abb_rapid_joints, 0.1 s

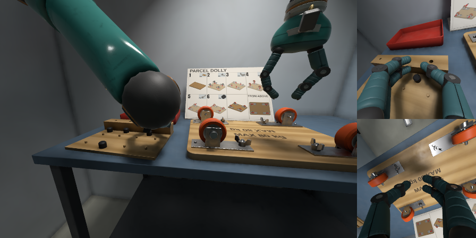R joints 116 71 -75 102 103 -93 -8, 506 -200 147, 1 0 -100, 41 91 1, 24, tips 0 -21 146, 12 20 147, -12 20 146. L joints 123 39 -119 124 -149 105 34, 543 143 56, 87 33 -36, 22 -92 -33, 18, tips 0 17 145, 12 -19 147, -12 -19 146. Torso joints 400. Base. Camera 190 12 156, 96 12 -25, 13 -99 0
T_ROB_R: MoveAbsJ [115.6,71.0,-74.8,102.4,103.4,-92.6,-8.1], vmax, fine, tool0;
T_ROB_R: g_MoveTo 23.7;
T_ROB_R: Set_thumb [0.0,-20.8,145.6];
T_ROB_R: Set_index [11.5,20.3,146.5];
T_ROB_R: Set_middle [-11.5,19.7,146.3];
T_ROB_L: MoveAbsJ [122.6,39.5,-118.5,124.4,-148.5,104.8,34.0], vmax, fine, tool0;
T_ROB_L: g_MoveTo 18.4;
T_ROB_L: Set_thumb [0.0,16.7,144.8];
T_ROB_L: Set_index [11.5,-19.0,146.6];
T_ROB_L: Set_middle [-11.5,-18.8,146.4];
Set_torso [400.1];
Set_base [0.0,0.0,0.0];

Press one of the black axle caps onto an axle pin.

T_ROB_R: MoveAbsJ [115.6,70.9,-74.8,102.2,103.4,-92.5,-8.2], vmax, fine, tool0;
T_ROB_R: g_MoveTo 24.3;
T_ROB_R: Set_thumb [0.0,-21.3,145.2];
T_ROB_R: Set_index [11.5,20.1,146.6];
T_ROB_R: Set_middle [-11.5,19.4,146.1];
T_ROB_L: MoveAbsJ [122.7,39.6,-118.6,124.4,-148.2,104.3,33.5], vmax, fine, tool0;
T_ROB_L: g_MoveTo 31.7;
T_ROB_L: Set_thumb [0.0,30.3,148.5];
T_ROB_L: Set_index [11.5,-18.9,146.9];
T_ROB_L: Set_middle [-11.5,-18.7,146.5];
Set_base [0.0,-0.1,0.0];
